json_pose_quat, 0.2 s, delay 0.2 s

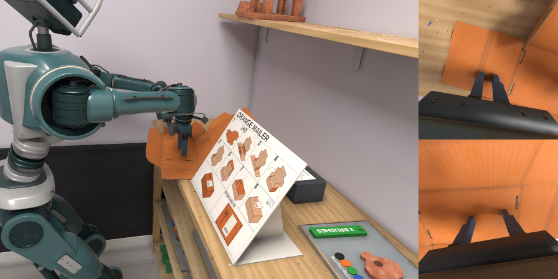R 509 49 841, 1 0 -100, -27 -96 0, 60. L 566 258 837, 28 -10 -96, -36 -93 0, 19. Base. Camera -114 -1083 1408, 51 77 -37, 85 -53 8
{"right": {"position": [0.509, 0.049, 0.841], "rotation": [0.001, 0.991, -0.135, 0.003], "gripper": 0.060}, "left": {"position": [0.566, 0.258, 0.837], "rotation": [0.025, 0.972, -0.184, 0.147], "gripper": 0.019}, "base": [0.000, 0.000, 0.000]}

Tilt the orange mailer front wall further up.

{"right": {"position": [0.508, 0.054, 0.841]}, "left": {"position": [0.528, 0.272, 0.828], "rotation": [0.014, 0.984, -0.115, 0.136]}}
